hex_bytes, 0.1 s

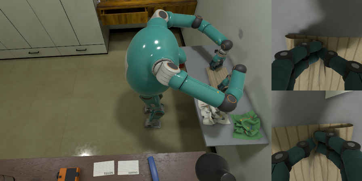R 592 984 595, -1 100 0, -100 -1 -2, 0, tips 0 -9 145, 12 5 146, -12 5 146. L 585 982 807, 0 100 -1, 100 0 3, 0, tips 0 9 145, 12 0 145, -12 -3 147. Base. Camera 1840, -4 85 53, 100 5 0

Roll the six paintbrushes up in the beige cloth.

7FF7F37F4800800800FFF8007A283880085881F80084D82880181A800800800800FFF80085D83980079B82E8007A0827800800800
